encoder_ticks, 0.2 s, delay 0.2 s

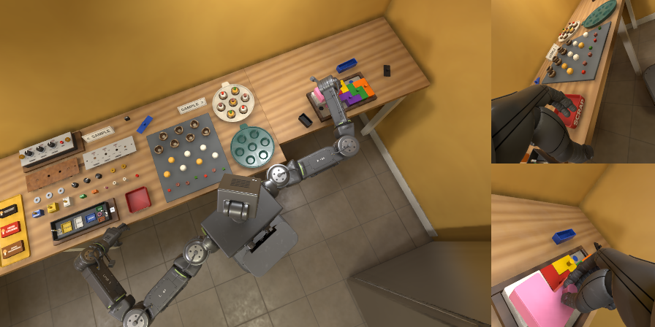R joints 94 114 -89 89 55 -76 66, 251 -750 963, 4 -1 -100, 5 -100 1, 7, tips 12 29 105, 18 48 106, 3 49 105, -7 27 56, -16 28 53. L joints 102 104 -94 105 -59 79 119, 354 448 973, 0 0 -100, -49 87 0, 53, tips 13 -7 105, 18 -73 106, 3 -73 105, -7 -28 56, -16 -28 52. Torso joints 661. Base. Camera -63 11 2175, 24 -15 -96, -66 -75 -5
3121,3340,1035,3058,2679,1184,2800,7,12,29,105,18,48,106,3,49,105,-7,27,56,-16,28,53,3207,3229,978,3239,1377,2944,3406,53,13,-7,105,18,-73,106,3,-73,105,-7,-28,56,-16,-28,52,661,0,0,2048

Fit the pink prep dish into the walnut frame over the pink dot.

3017,3423,1054,3039,2732,1274,2798,0,12,38,102,18,44,104,3,44,102,-8,27,56,-16,28,53,3220,3228,973,3239,1375,2951,3410,53,13,-7,105,18,-73,105,3,-73,105,-7,-27,57,-16,-28,53,659,0,0,2048
